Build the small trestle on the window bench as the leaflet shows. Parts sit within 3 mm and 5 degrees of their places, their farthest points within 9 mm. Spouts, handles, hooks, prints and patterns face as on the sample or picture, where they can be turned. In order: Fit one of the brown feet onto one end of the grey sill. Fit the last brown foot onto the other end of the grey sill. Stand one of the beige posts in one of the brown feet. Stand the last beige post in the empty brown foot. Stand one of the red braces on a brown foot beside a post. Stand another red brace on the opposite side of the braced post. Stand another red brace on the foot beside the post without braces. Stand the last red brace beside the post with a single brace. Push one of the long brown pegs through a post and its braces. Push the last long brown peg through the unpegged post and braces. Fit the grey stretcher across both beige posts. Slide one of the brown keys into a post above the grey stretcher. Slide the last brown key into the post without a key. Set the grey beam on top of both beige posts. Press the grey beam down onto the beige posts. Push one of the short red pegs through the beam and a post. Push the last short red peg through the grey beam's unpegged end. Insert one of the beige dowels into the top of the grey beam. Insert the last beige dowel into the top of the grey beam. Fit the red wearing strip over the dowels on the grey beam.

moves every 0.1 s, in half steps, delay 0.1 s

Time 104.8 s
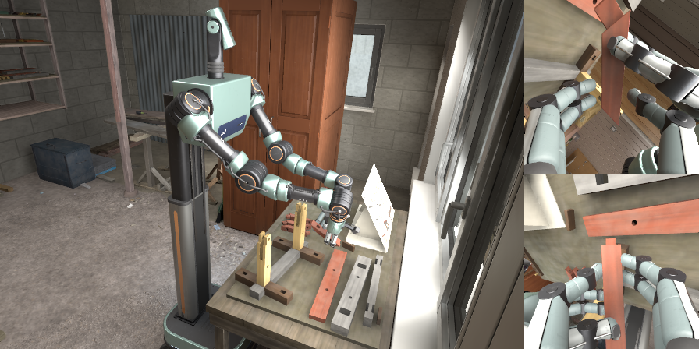C523 R572682520507589544452542423017t500484645i512518646m488517646e493620520 L563675527452544424531427439039t500528646i512473646m488473647e524629612

L523476543
R496498500 L520476539
R485506491496500504500 L511484523
R472514476494498508500
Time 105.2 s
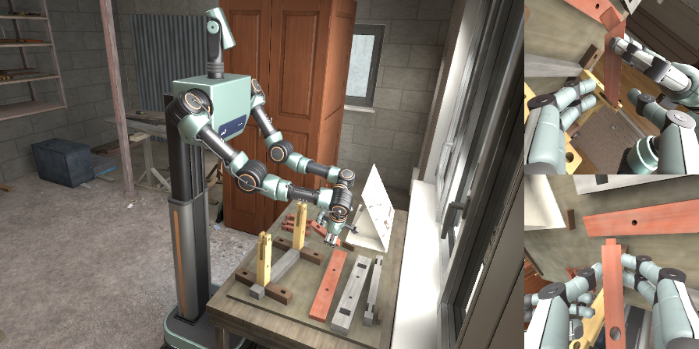C523 R572682519507590544452541423017t500484645i512518646m488517646e493620520 L568671535452544424531427439039t500528646i512473646m488473647e526630617

R456522461495498512500
R443528447491500517500
R434530444489500521500 L498498500
R430530442489498521500
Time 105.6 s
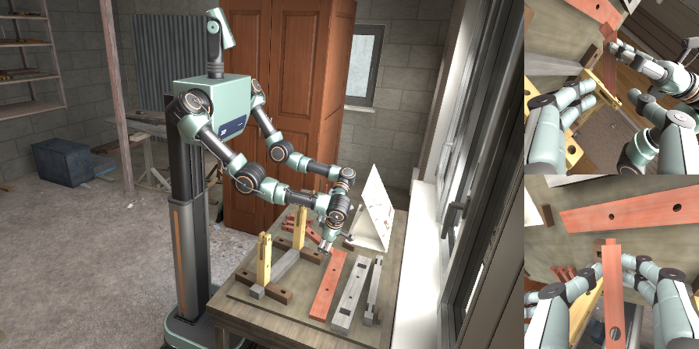C523 R562688510497592539449532420017t500484645i512518646m488517646e490621516 L567670535452544424531427439039t500528646i512473646m488473647e526630617

R426528442491498521500
R426524444491500523500
R426520442489500523500
R424518443489500523500
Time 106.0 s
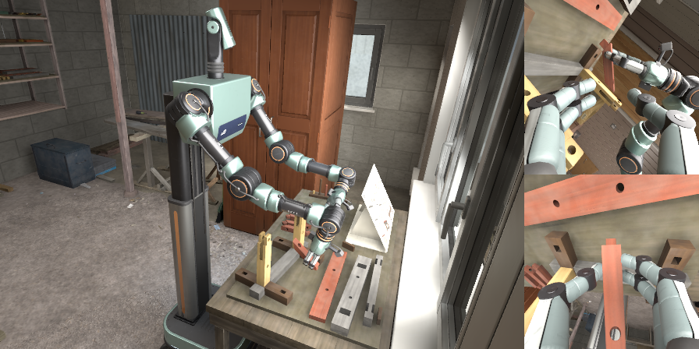C523 R547694497481593532445517418017t500484645i512518646m488517646e486623511 L568671535452544424531427439039t500528646i512473646m488473647e526630617

R425514446491500523500
R427512450493500520500
R438512464495500516500
R449512479495500512500
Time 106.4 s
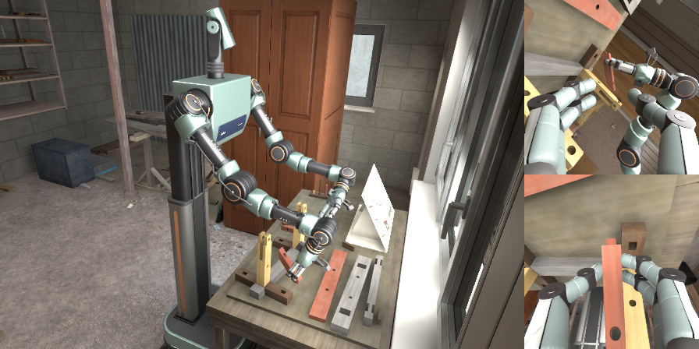C523 R531698485467591527443504418017t500484645i512518646m488517646e481625506 L568671535452544424531427439039t500528646i512473646m488473647e526630617

R462514496
R474516508
R487512511500500502500
hold
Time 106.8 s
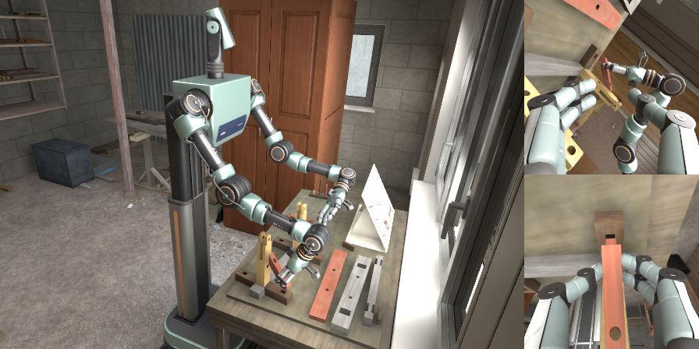C523 R524702484463590525443500418017t500484645i512518646m488517646e478628507 L568671535452544424531427439039t500528646i512473646m488473647e526630617

hold
hold
hold
hold
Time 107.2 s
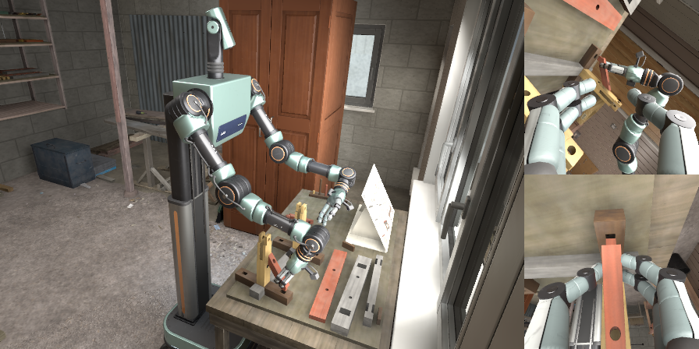C523 R524702484463589525443500418017t500484645i512518646m488517646e478628507 L568671535452544424531427439039t500528646i512473646m488473647e526630617

R496496502
Rt500528485i500477489
R498496502
hold
hold
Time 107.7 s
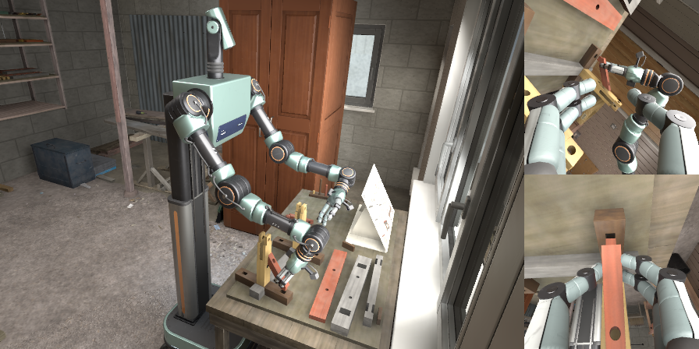C523 R524702485463589525443500418017t500484645i512517646m488517646e478628507 L568671535452544424531427439039t500528646i512473646m488473647e526630617

R496504504500498500500
R494512506
R494512504498498500500
R494510502
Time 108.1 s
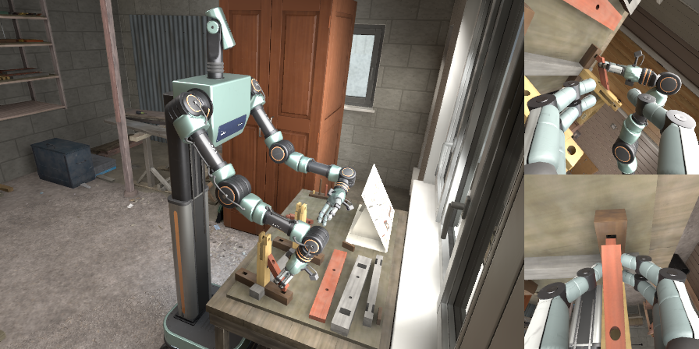C523 R524704485462589525444499417017t500484645i512517646m488517646e478628508 L568671535452544424531427439039t500528646i512473646m488473647e526630617

R496510502
R498508502
R500506500
R502506500
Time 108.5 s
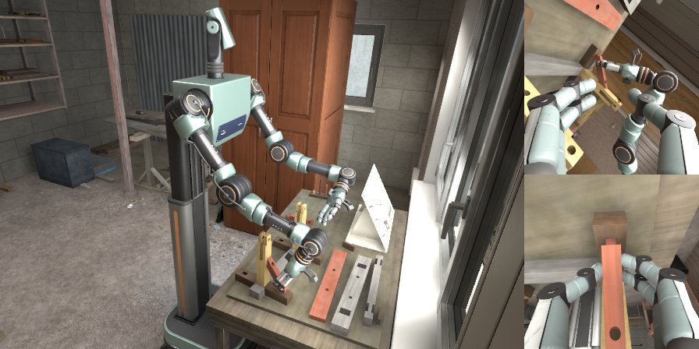C523 R523706485462589524444499417017t500484645i512517646m488517646e479627507 L568670535452544424531427439039t500528646i512473646m488473647e526630617

R502504500
R500500500
hold
hold
R496502502500500498500
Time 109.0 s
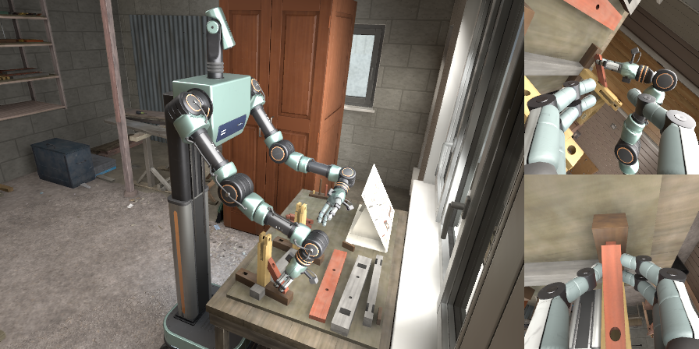C523 R524707485462589524445499417017t500484645i512517646m488517646e480626507 L568671535452544424531427439039t500528646i512473646m488473647e526630617

R494508504
R494514504498500498500
R496514502498500498500
R498512500
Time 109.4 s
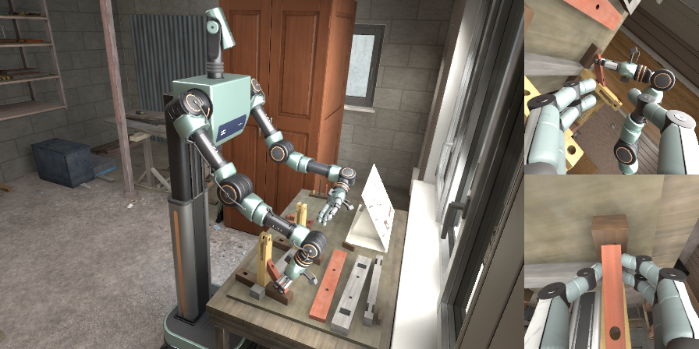C523 R523710485463590524445499417017t500484645i512517646m488517646e480627507 L568671535452544424531427439039t500528646i512473646m488473647e526630617

R500510500
hold
hold
R498506500
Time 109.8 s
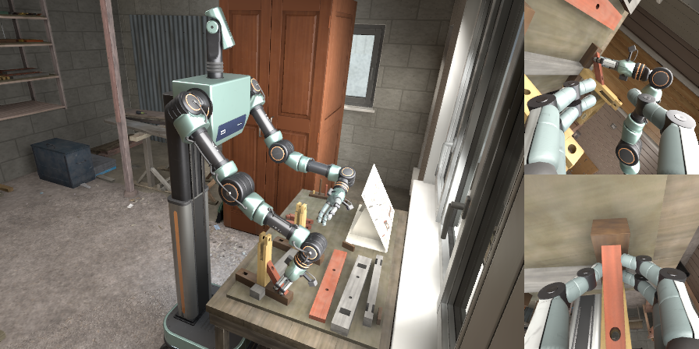C523 R524711485464590523445499417017t500484645i512517646m488517646e482625507 L567670535452544424531427439039t500528646i512473646m488473647e526630617

hold
Rt500522490i500482493m500481493 L500500502t500496500i500504500m500504500
R498502502t500508497i500494498m500493498 L497504516504504494500t500493498i500505499m500506498
R498498502t500499500i500501500m500501500 L494512534509506489500t500497500i500503500m500503500
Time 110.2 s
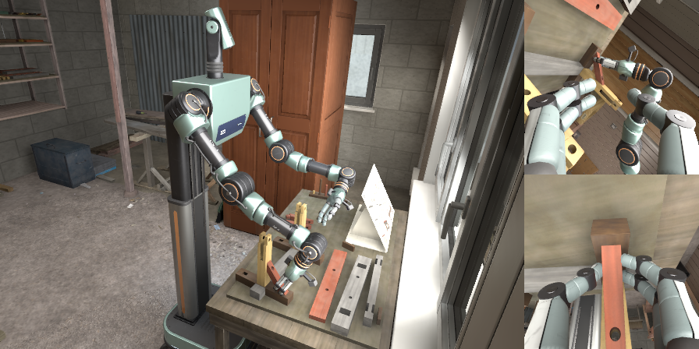C523 R524711485463590523445499417017t500483645i512518646m488517646e481625507 L567671536452544424530427438035t500527646i512474646m488474647e526630617

Rt500498500i500502500m500502500 L491520557515510483500t500493498i500505499m500506498
Rt500497500i500503500m500503500 L489528575519514477500t500486496i500511497m500511497
Rt500496500i500504500m500504500 L487528581520516475500t500502501i500499501m500499501
R498492502t500491500i500508500m500508500 L487530585522516475500
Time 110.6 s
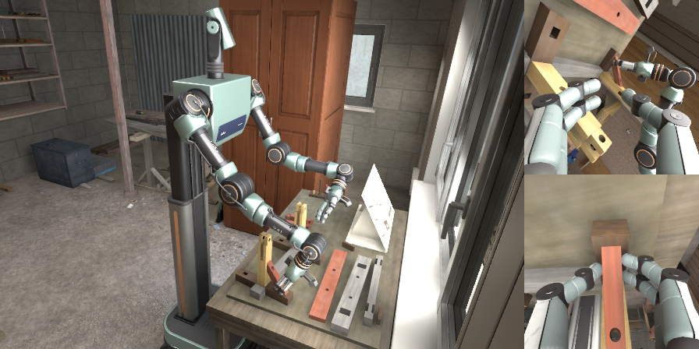C523 R524711485464590523445499417023t500480645i512521646m488520647e481626507 L566676549454559434515432428016t500516643i512482645m488483644e521636623

R504478498i500506500m500506500 L487532585522516475500i500494502m500494502
R510462493i500504501 L487534585522516475500
R513456491 L487532583522516475500
R513460491m500501500 L487532583524516474500
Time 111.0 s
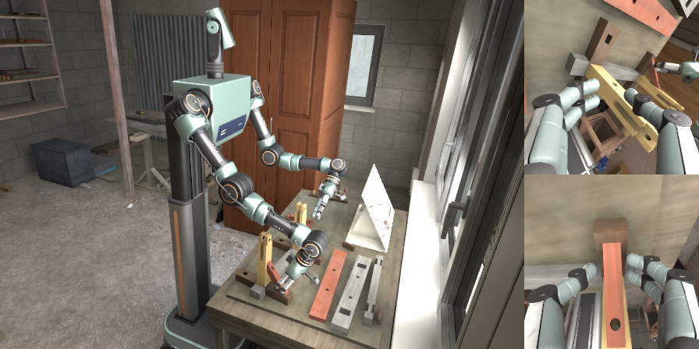C523 R526706484464590523445499417038t500472645i512527646m488527647e481626507 L564684568460577451494444417031t500524646i512477647m488477647e514640631

R508474496 L487532581522516475500
Rt500500501 L487532583522516475500
L487532583522516475500
L487534583522516475500
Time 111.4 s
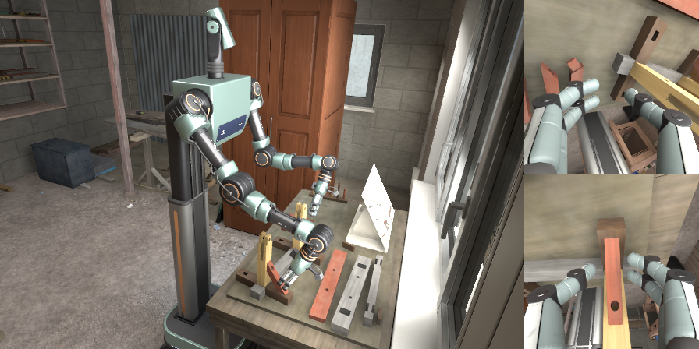C523 R527702483464590523444499417039t500472645i512528647m488527647e482625506 L562691586472591469475462411031t500525646i512477647m488477647e505644638

L487534585524516474500
L487532583522514475500
L487532579522514475500
L487530575521514477500
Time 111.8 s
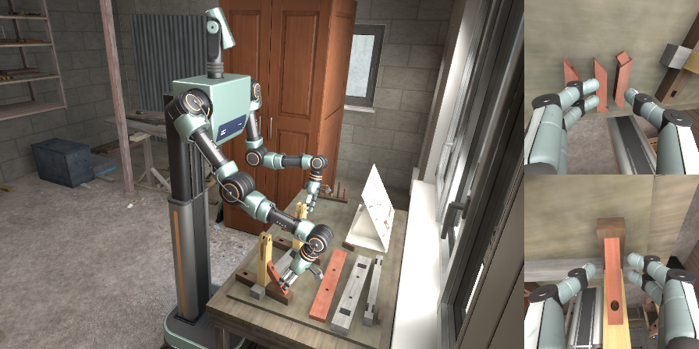C523 R527702483464590523444499417039t500472646i512528647m488527647e482625506 L560699604487598487459483410031t500525646i512477647m488477647e493646646

L488526563517512481500
L493518543511508485500
L495508522507504492500
R498498500
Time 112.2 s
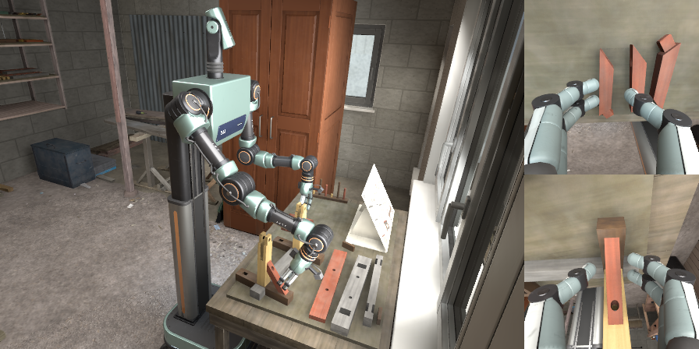C523 R527702483464590523444499417039t500472646i512528647m488527647e482625506 L558704616500600499451499413031t500525646i512477647m488477647e486646651

hold
hold
hold
hold
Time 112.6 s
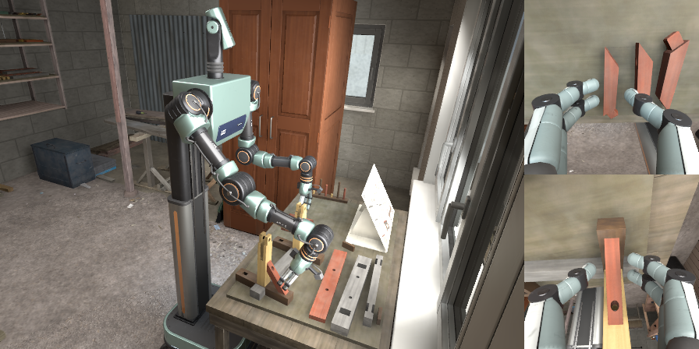C523 R527702483464590523445499417039t500472646i512528647m488527647e482625506 L558704616500600500451500413031t500525646i512477647m488477647e486646651

L498500500
hold
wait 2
L500514500
L500530500
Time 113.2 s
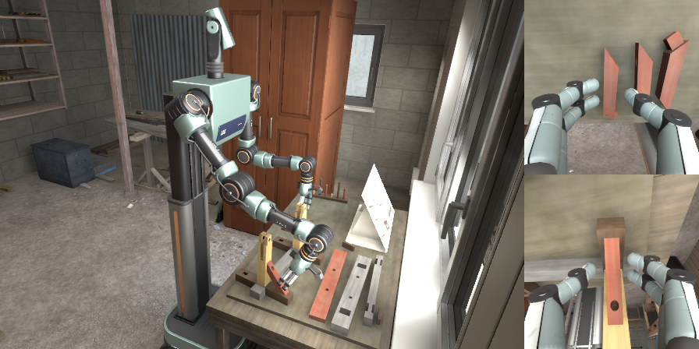C523 R527702483464590523445499417039t500472646i512528647m488527647e482625506 L558705616500600500451500413031t500525646i512477647m488477647e486646651

L498538502
L498538502
L498534500
L500530500t500495500i500505500m500505500
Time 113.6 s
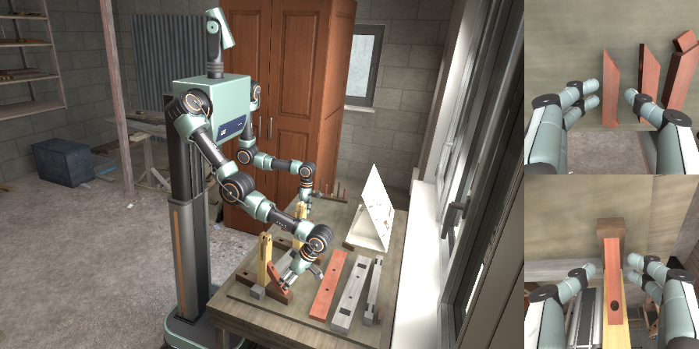C523 R527702483464590523445499417039t500472646i512528647m488527647e482625506 L558713616500600500451500413031t500525646i512477647m488477647e486646650

L500526502
L498522502t500495500i500506500m500506500
L498514500t500495500i500506500m500506500
Lt500499500i500502500m500501500
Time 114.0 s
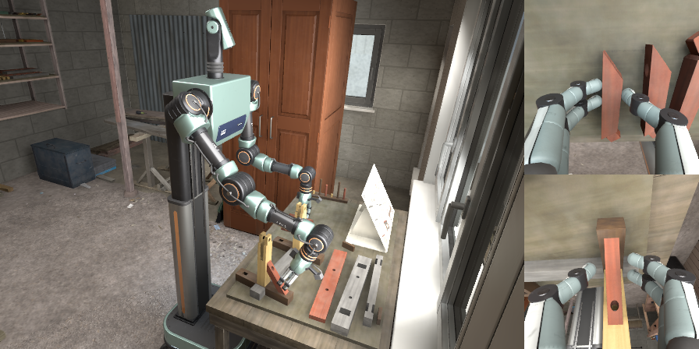C523 R527702483464590523445499417039t500472646i512528647m488527647e482625506 L559719616500600500451500413022t500520646i512481647m488481647e487646649

Lt500488496i500509497m500509497
Lt500477489i500517492m500518492
Lt500469483i500524489m500525489
L498498502m500524489
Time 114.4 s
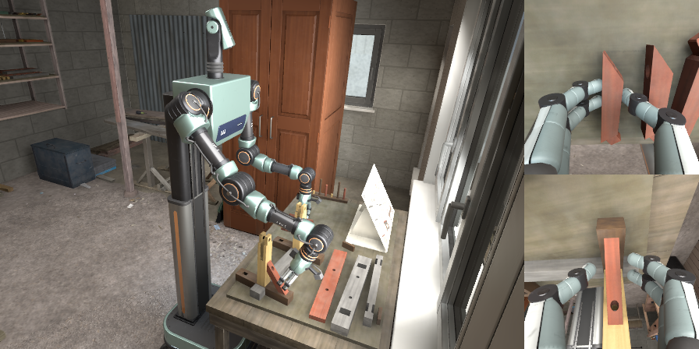C523 R527702483464590523445499417039t500472646i512528647m488527647e482625506 L559719616500600500451500413018t500518645i512483646m488483646e487647649

Lt500470484i500524489m500525489
hold
L498494502
L498480500
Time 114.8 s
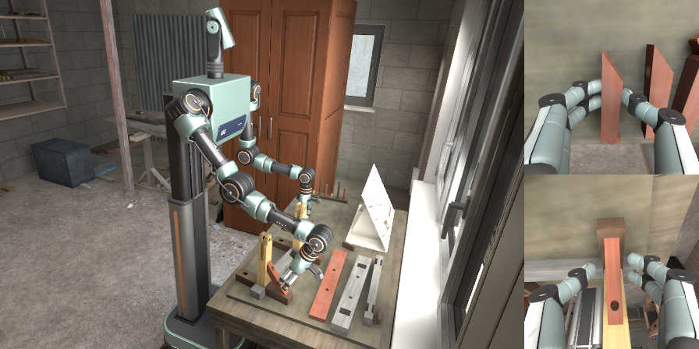C523 R527702483464590523445499417039t500472646i512528647m488527647e482625506 L559719616500600500451500413018t500517645i512483646m488483647e487646649

L498464500
L500450500
L498444502
L498448502
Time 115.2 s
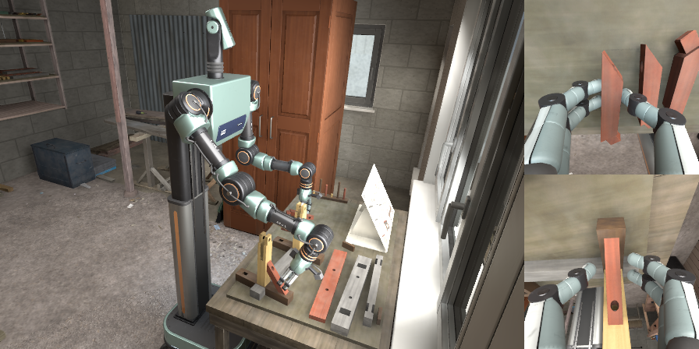C523 R527702483464590523445499417039t500472646i512528647m488527647e482625506 L559709616501600500451500413018t500517645i512483646m488483647e486646650

L498458502
L498476500
L498492500
hold
